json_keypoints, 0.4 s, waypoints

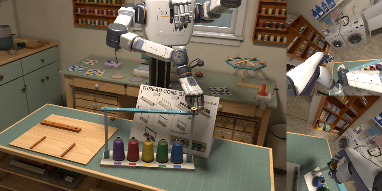R 664 -20 291, 0 -1 -100, 94 34 -1, 31, tips 15 24 124, 24 70 126, 7 70 125, -10 40 65, -21 38 58. L 557 -96 635, 0 0 -100, -100 0 0, 96, tips 15 12 123, 21 -106 124, 4 -106 125, -13 -107 122, -28 -104 102. Base. Camera 1734 -420 840, -90 15 -40, 16 99 2
{"right": {"points": [664.2, -18.7, 410.9, 640.0, -28.8, 291.1, 687.6, -11.7, 290.7], "thumb": [14.6, 24.2, 124.1], "index": [24.1, 70.1, 125.6], "middle": [6.7, 69.7, 125.2], "ring": [-9.9, 40.0, 65.4], "little": [-21.0, 38.1, 57.7]}, "left": {"points": [557.5, -96.1, 755.1, 499.4, -96.3, 635.1, 615.4, -96.2, 635.1], "thumb": [15.1, 12.0, 123.1], "index": [21.1, -105.7, 124.2], "middle": [4.0, -106.2, 125.3], "ring": [-12.5, -106.9, 121.6], "little": [-28.1, -104.4, 102.2]}, "base": [0.0, 0.0, 0.000]}

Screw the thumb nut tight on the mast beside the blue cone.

{"right": {"points": [665.2, -20.5, 412.2, 649.8, -40.8, 292.2, 680.8, -0.4, 292.2], "thumb": [14.7, 24.2, 124.1], "index": [24.0, 69.7, 125.5], "middle": [6.6, 69.3, 125.0], "ring": [-10.0, 40.2, 65.6], "little": [-21.1, 39.1, 58.8]}, "left": {"points": [557.4, -96.1, 755.1, 499.4, -96.2, 635.1, 615.4, -96.1, 635.1]}, "base": [0.0, -0.1, 0.000]}
